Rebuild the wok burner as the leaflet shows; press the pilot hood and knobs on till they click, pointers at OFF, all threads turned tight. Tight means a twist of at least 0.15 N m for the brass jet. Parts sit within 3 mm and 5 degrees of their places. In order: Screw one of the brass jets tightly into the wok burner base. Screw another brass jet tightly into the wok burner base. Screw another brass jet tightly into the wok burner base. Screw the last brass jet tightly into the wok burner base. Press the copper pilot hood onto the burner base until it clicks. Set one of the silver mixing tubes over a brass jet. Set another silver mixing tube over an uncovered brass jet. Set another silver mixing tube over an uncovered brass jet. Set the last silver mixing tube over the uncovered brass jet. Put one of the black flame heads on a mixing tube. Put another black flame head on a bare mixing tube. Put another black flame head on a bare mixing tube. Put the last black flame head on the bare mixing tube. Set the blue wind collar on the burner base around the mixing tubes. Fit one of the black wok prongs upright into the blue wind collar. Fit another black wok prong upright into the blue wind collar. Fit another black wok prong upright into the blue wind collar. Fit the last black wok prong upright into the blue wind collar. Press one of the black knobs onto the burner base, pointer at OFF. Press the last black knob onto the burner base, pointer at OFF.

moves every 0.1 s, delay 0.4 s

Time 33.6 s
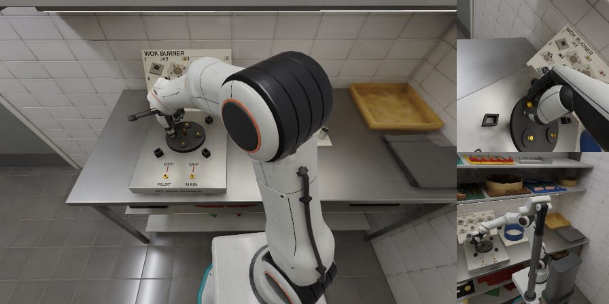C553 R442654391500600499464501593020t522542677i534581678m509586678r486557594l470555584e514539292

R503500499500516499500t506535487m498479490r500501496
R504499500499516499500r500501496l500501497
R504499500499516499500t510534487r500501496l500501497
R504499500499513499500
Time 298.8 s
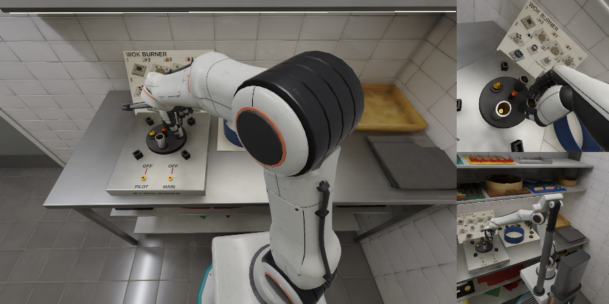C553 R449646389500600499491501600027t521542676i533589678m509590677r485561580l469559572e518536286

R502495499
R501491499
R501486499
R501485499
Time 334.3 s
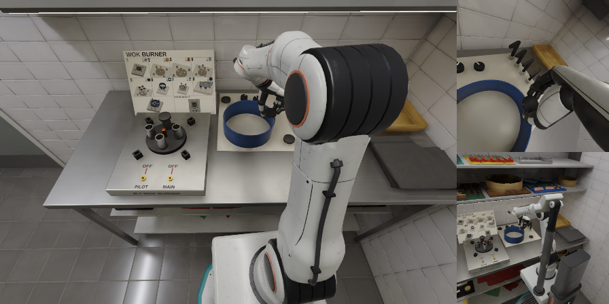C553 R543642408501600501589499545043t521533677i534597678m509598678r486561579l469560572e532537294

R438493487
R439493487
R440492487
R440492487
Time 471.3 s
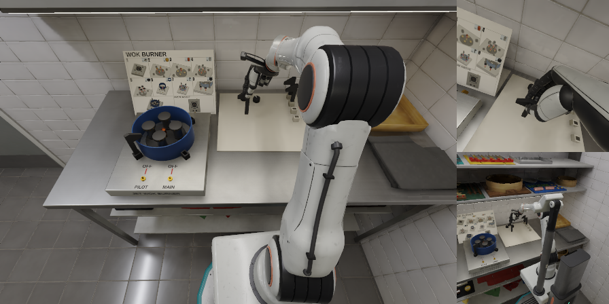C553 R521637431472596500508503600006t521553676i534580678m509580678r486561580l469559572e539541303

R459485459498504497500
R457486456499504496500
R457486452500504496500
R460486449500506497500
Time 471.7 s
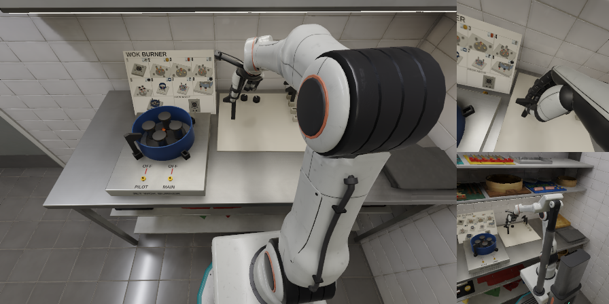C553 R505631417472596502522505597006t521553676i534580678m509580678r486561580l469559572e535535288

R465486446500508499500
R469487443501510500500
R471488441501512501500
R471490443501514502500
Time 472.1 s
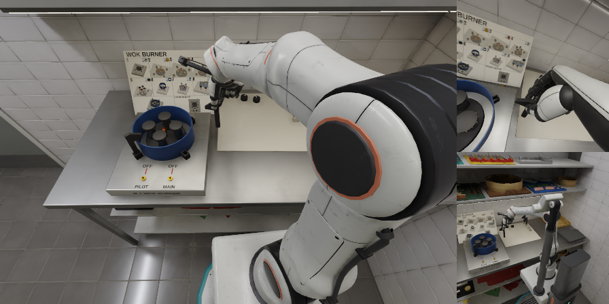C553 R487626398478597504530502595006t521553676i534580678m509580678r486561580l469559572e534532273

R471494449501516502500
R472504469500517501500
R473514489498517501500
R479517502497514500500
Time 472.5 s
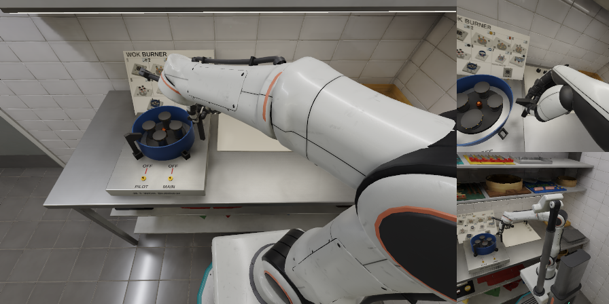C553 R474620374479597513546498589006t521553676i534580678m509580678r486561580l469559572e540531260

R487513506498509500500
R494506504499504501500
hold
hold
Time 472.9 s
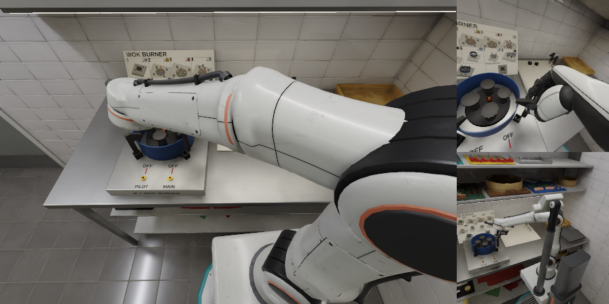C553 R462623363482596520568497574006t521553676i534580678m509580678r486561580l469559572e536531264

hold
hold
hold
R502498500
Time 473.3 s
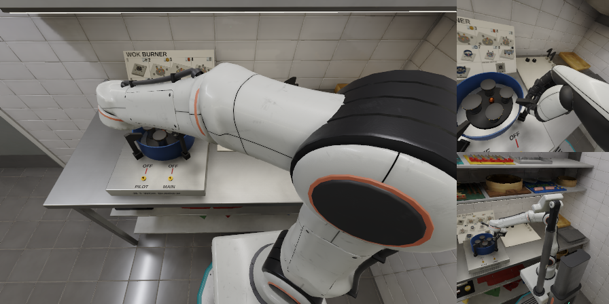C553 R460626365483596520572498569006t521553676i534580678m509580678r486561580l469559572e529532268

hold
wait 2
R501501500
R502503500501501500500
R502503500
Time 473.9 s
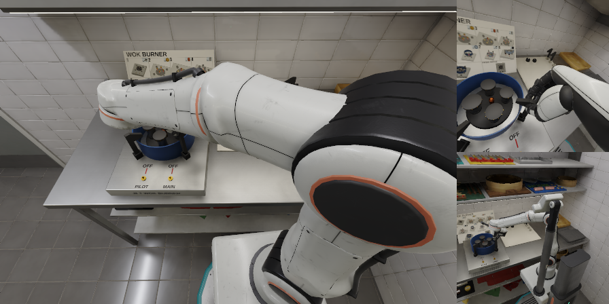C553 R460626365483596520572498570006t521553676i534580678m509580678r486561580l469559572e529532268

R501502499
R501502500
R502503500
R502503500
R501502499
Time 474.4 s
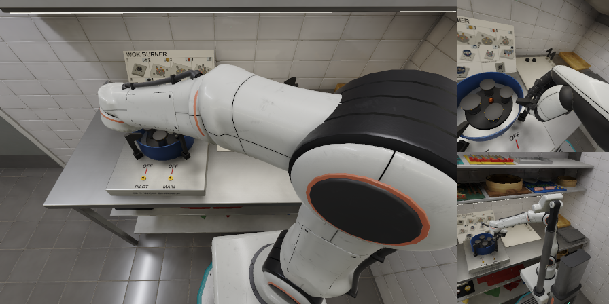C553 R460627365483596521572498569006t521553676i534580678m509580678r486561580l469559572e529532269

hold
hold
hold
R502502500
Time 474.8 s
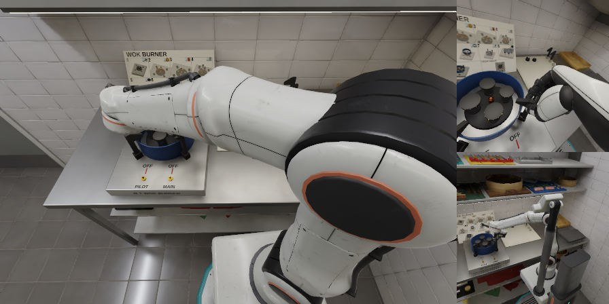C553 R460629365483596521572498569006t521553676i534580678m509580678r486561580l469559572e528532269

R502506500
R501508499
R501508499
R502507500
R502506500
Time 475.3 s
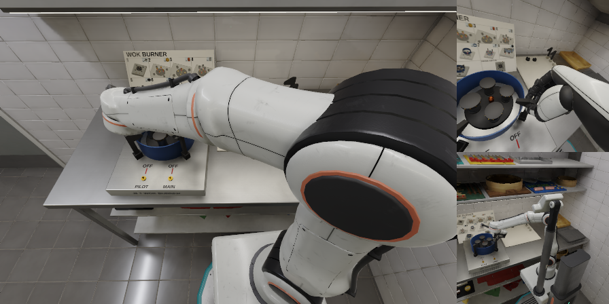C553 R460630365483596521572498569006t521553676i534580678m509580678r486561580l469559572e528532269

R501503499
hold
hold
hold
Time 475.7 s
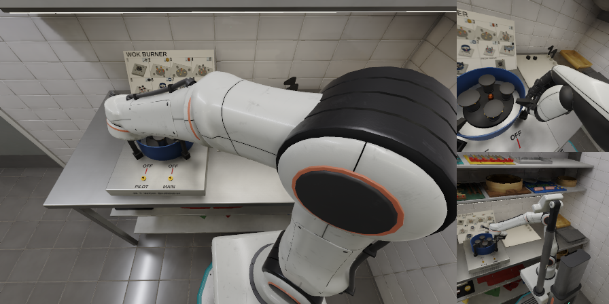C553 R460634365483596521572498569006t521553676i534580678m509580678r486561580l469559572e527532270

R502499500t501512496i499494498m499494497
R502498500t499500500i500499500m500499500
Rt500499500i500501500m500501500
R501498500t500499500i500502500m500502500
Rt500499500i500502500m500502500
Rt500498500i500503500m500503500
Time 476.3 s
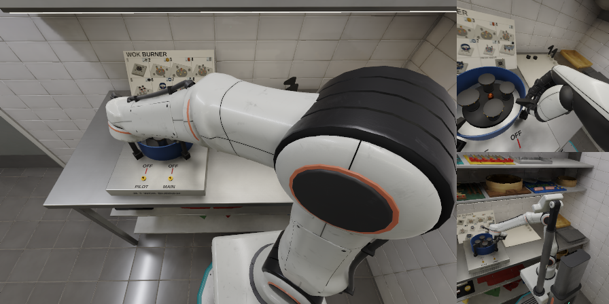C553 R460635365483596521572498569007t521552676i534580678m509580678r486561580l469559572e526532271

Rt500495500i500505500m500505500r500497504l501498504
Rt500496500r500496505l500498504
Rr500498508l501497505
Rt500501500i499500500m500499500r500499505l501499507
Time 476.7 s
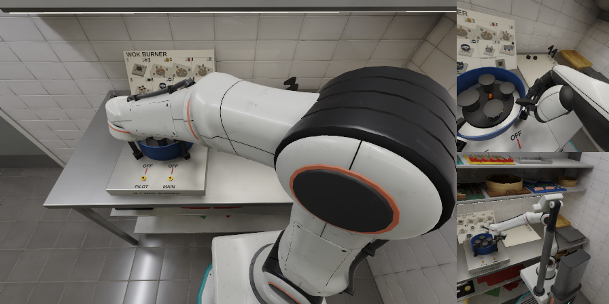C553 R460635365483596521572498569012t521549677i534582678m509583678r486561580l469559572e526532271

R502494499t500496500i499505500m500504500r500500504l501499505
R502487499r500500503l500500505
R505478501499499500500r500500503
R511469503498498499500r500500503
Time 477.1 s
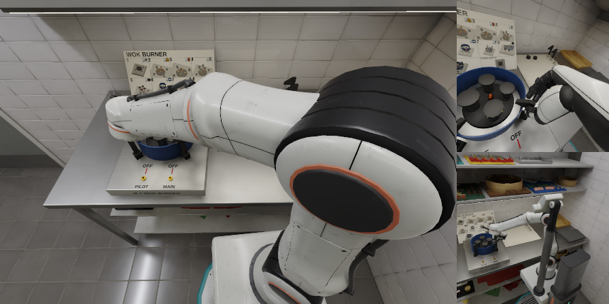C553 R460635365483596521572498569021t521545677i534587678m509587678r486557587l469556578e526532271

R525470507496496497500r500500503
R541479511494493494500
R554490515493491491500
R559500516492490490500
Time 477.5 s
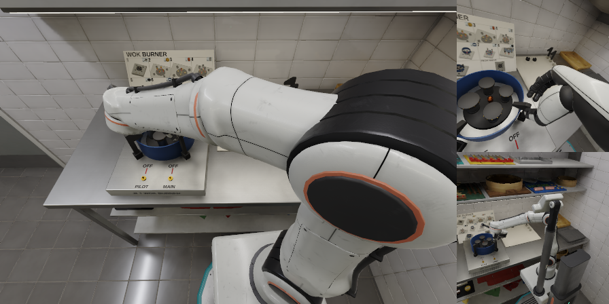C553 R461628366483597520572498570029t521542677i533592678m509591678r486557591l469556584e529532269

R561507517492489489500
R561508518493489489500
R561508521494490488500
R558507525495490488500
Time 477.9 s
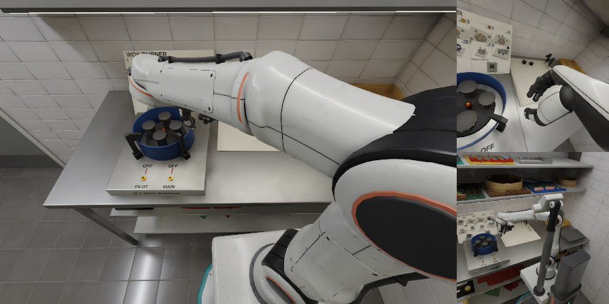C553 R480621370491599509563499578029t521541677i533592678m509591678r486557594l469556584e536531264

R556508530495490488500
R553508534496491488500
R550508539497491489500
R545507543498491489500
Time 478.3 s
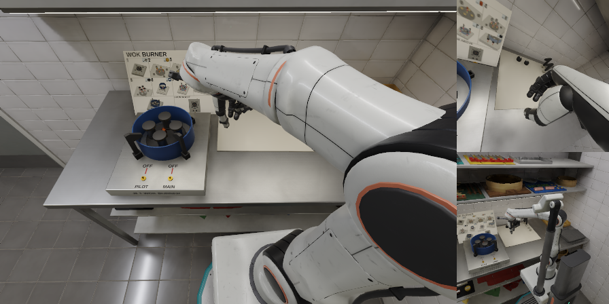C553 R506624378506600496549500587029t521541677i533592678m509591678r486557594l469556584e538531261

R542506548498492489500
R538506551499493490500
R535506553500493491500
R533506554500493491500
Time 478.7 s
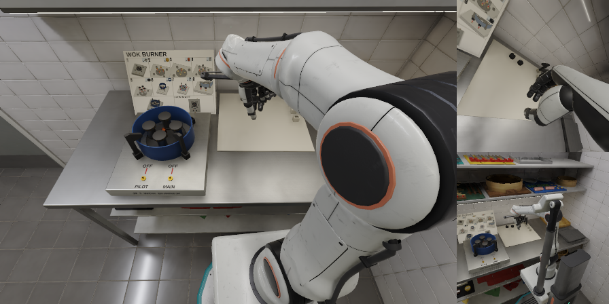C553 R529627394522597490535502593029t521541677i533592678m509591678r486557594l469556584e535531270

R533506556500493491500
R533506556501493491500
R532506556501493491500
R532506555501493491500
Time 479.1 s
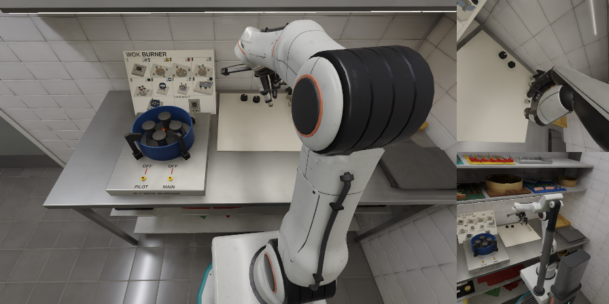C553 R546630415536593489525502597029t521541677i533592678m509591678r486557594l469556584e533535289

R531506554501493492500
R531506553502493492500
R529505549502493492500
R526505545502493493500
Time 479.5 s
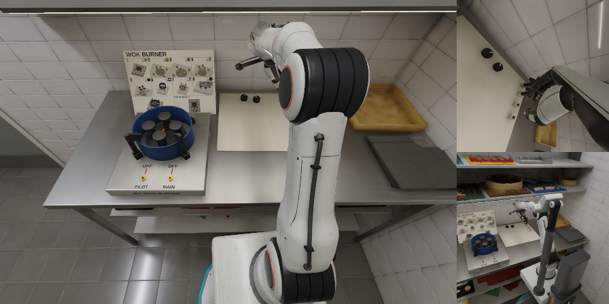C553 R561632440548587490516502599029t521541677i533592678m509591678r486557594l469556584e535545310

R523505541502494493500
R520507535502495494500
R513509524503496496500
R506511513
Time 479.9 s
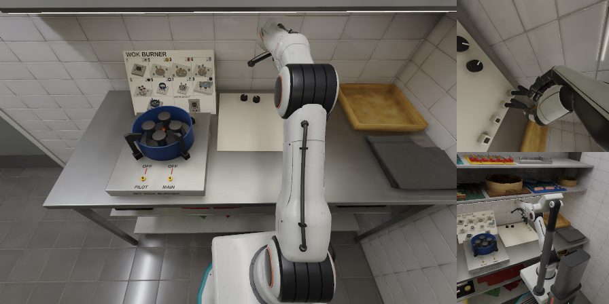C553 R575634462558581494507503600029t521541677i533592678m509591678r486557594l469556584e538560328

R502509505502499498500
hold
hold
hold
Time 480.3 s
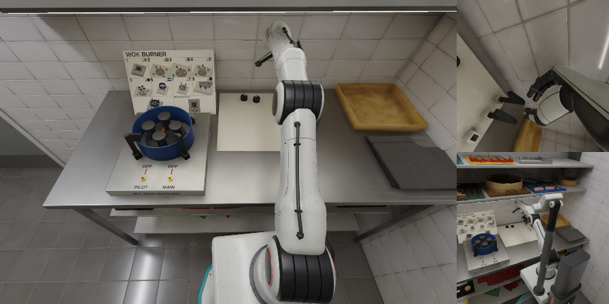C553 R583638475563578498501502600029t521541677i533592678m509591678r486557594l469556584e541576339

R499499499
hold
R498499499
hold
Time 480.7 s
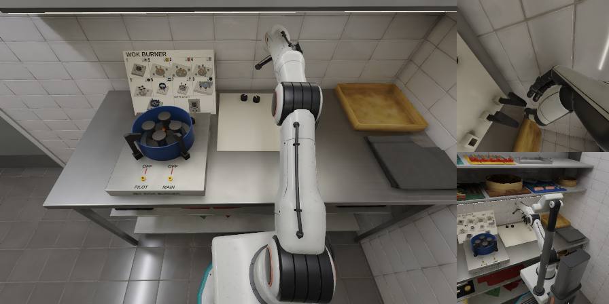C553 R583639476564577499500501600029t521541677i533592678m509591678r486557594l469556584e541578340

hold
hold
R500505499t501504500i500496500m500496500
R500512499t501506500i500494500m500495500
R500516498i500494500m500495500
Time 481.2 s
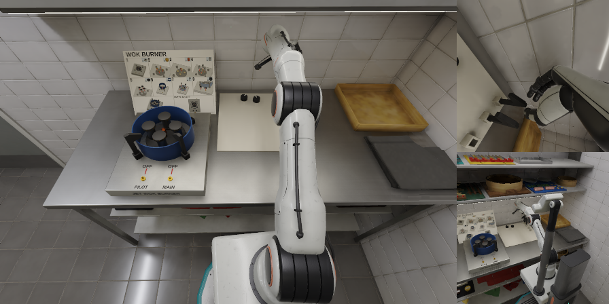C553 R582639476564577499500501600029t521541677i533592678m509591678r486557594l469556584e541578340

R500516498t500505500i500494500m500495500
R500515499t500504500i500494500m500495500
R500513499500501501500t500504500i500494500m500495500
R500507498t500505500i500494500m500494500
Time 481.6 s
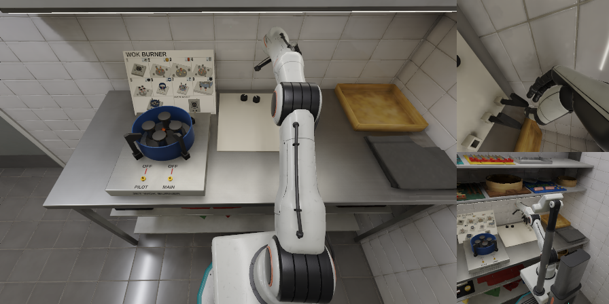C553 R582642476564577499500501600022t521545677i533588678m509588678r486557594l469556584e541578340

R500502498t500500499i500499500m500494500
Rt500506498i499496498m500498498
R500500499t501515495i499493497m500496497r500500496l501500497
Rt502523492i498490496m499493495l501501496
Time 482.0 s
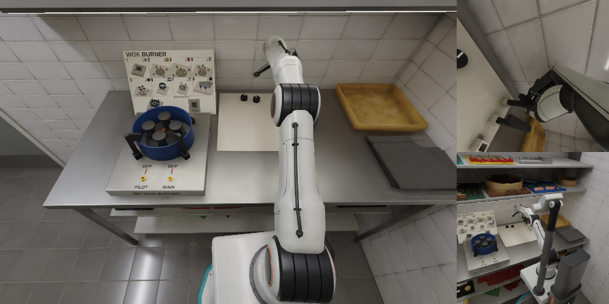C553 R582649476564577499501501600010t522550677i534581679m509582678r486557594l469556584e541580341

Rt503524492i498489496m499491495r500500496
Rr500500496l501501496
Rt503522493r500500496
Rr500501496l500501497
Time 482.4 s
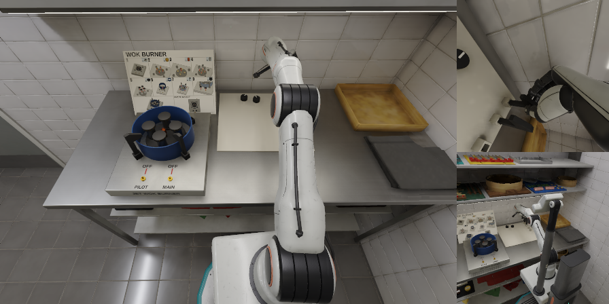C553 R582650476563577499501501600008t521550677i534579678m509580678r486557593l470556583e541580341

Rr500501496l500501497
R501499499
R501498499i497488496r499501496l500501497
hold
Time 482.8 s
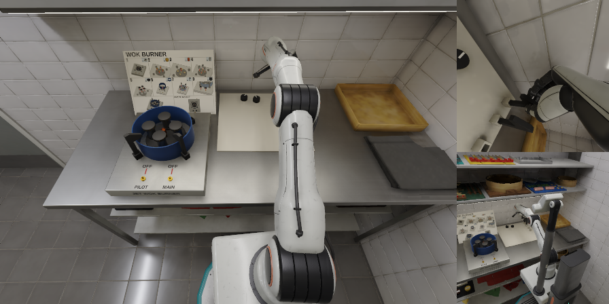C553 R582650476563577499501501600006t521552676i534579678m509580677r486557587l470557578e541580341

hold
R501494498r500502498l500501499
R501489498
R500483499
